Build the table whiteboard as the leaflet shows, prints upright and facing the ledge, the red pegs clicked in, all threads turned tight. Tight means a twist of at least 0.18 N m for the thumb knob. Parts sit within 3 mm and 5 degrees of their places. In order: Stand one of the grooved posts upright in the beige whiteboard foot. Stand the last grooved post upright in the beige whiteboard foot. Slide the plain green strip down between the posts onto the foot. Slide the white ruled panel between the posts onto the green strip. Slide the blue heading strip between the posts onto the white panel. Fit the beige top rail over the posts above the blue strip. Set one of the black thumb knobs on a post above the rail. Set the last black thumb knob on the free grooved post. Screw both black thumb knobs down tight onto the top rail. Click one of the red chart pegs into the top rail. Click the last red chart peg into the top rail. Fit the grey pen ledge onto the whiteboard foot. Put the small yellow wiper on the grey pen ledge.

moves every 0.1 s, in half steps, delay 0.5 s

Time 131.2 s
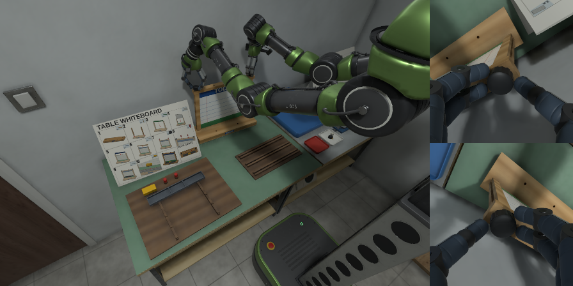C547 R547641506498600491469491405028t500477645i512522647m488522647e608603442 L477641472510600499401510511026t500522645i512479647m488478646e535609400

R502498499500460500500 L502498496500460500500
hold
hold
L503496498500500500500
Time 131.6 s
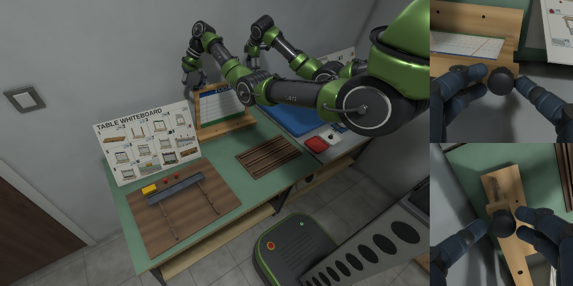C547 R547641506503600491532491406029t500476645i512523647m488523647e613610441 L478641471508600505414509449029t500523645i512477647m488477646e534601404

hold
hold
L505498497
R503500498500502500500t500505500i500495500m500495500 L504498495500502500500t500493500i500505500m500505500
